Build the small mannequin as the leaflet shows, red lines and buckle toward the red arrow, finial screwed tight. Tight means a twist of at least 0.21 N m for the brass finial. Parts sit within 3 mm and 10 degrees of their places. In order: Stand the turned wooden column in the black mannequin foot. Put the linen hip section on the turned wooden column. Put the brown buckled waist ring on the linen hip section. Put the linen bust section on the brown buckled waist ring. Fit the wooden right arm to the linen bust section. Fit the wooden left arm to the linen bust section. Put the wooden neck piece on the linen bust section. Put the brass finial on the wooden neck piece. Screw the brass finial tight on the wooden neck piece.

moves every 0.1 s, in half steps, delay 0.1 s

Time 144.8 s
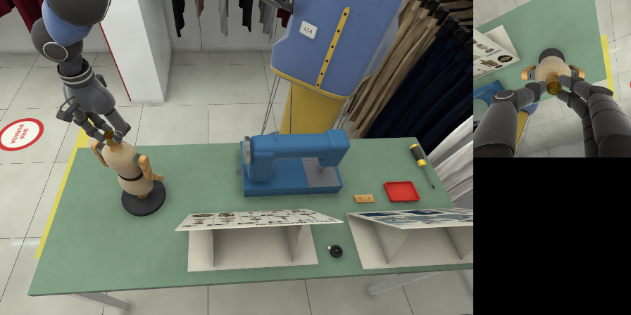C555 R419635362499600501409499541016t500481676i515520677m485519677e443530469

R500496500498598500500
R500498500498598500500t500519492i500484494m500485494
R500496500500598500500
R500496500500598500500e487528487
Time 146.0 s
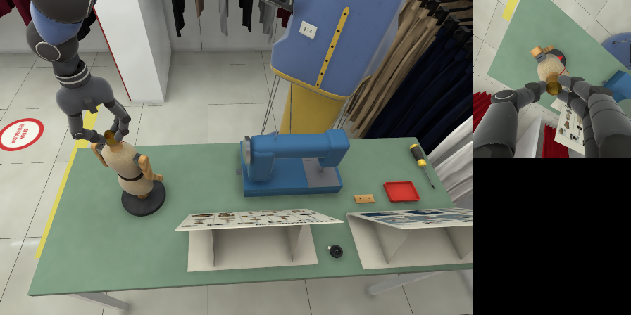C555 R417635361500600500587500549016t500480676i515519677m485519677e433543470

R504496504500592502500e500504496
R504496504498594500500e498506496
R504496504498592500500e500506496
R504496504500592502500e502506494
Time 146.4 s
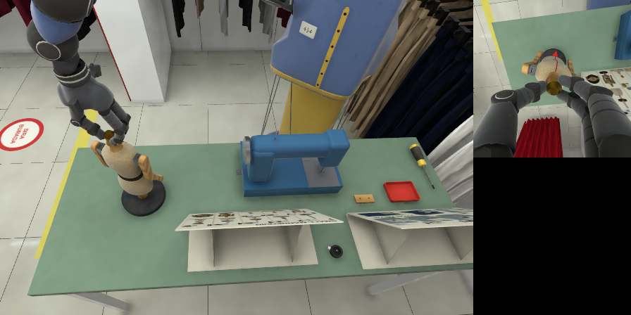C555 R417635362500600500598500480016t500480676i515520677m485519677e433543470

R506496502500594502500e500506492
R506498502500592500500e500504494
R506498502498592500500e500504494
R506496502498592500500e500506494
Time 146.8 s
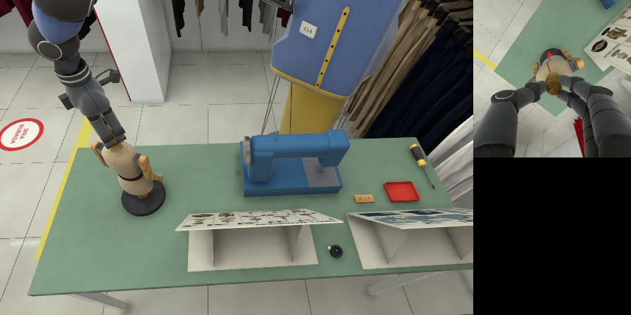C555 R417635362500600501561501421016t500480676i515519677m485519677e433543471

R506496500500592500500e500508492
R506498500500592500500e500506492
R506498500498594502500e500506494
R506496500498594502500e500508494
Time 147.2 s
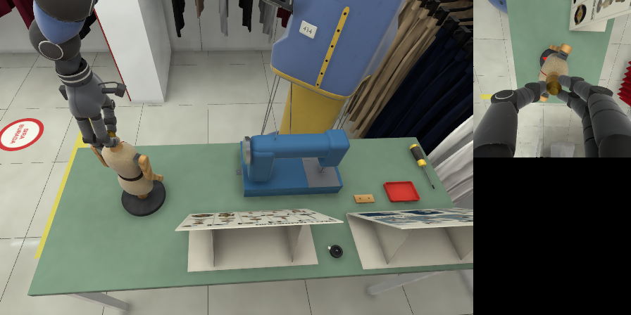C555 R418635363500600501494500400016t500480676i515519677m485519677e433543471

R504496500500594500500e502506492
R504498498500592500500e500506492
R504498498498592500500e500506492
R504498498498590500500e500506494
